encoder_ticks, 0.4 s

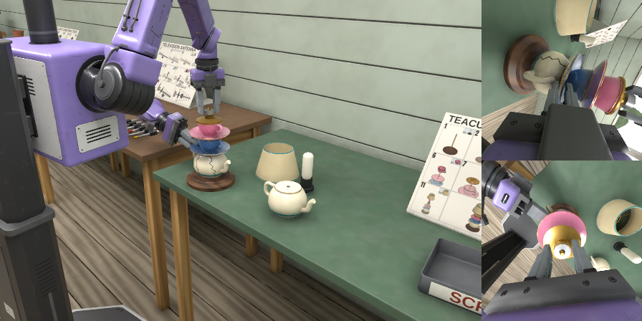R joints 158 4 20 112 0 -57 166, 450 -140 244, 0 0 -100, 84 -55 0, 40. L joints 68 37 83 104 115 18 -152, 443 -88 116, 8 -91 -40, 3 -39 92, 14. Torso joints 696. Base. Camera -458 -942 594, 74 55 -40, 60 -80 0
3844,2099,2278,3325,2047,1395,3939,40,2817,2467,2995,3235,3360,2252,321,14,696,0,0,2048

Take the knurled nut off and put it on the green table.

3843,2099,2278,3325,2047,1394,3936,15,2818,2467,2995,3235,3360,2252,321,14,696,0,0,2048
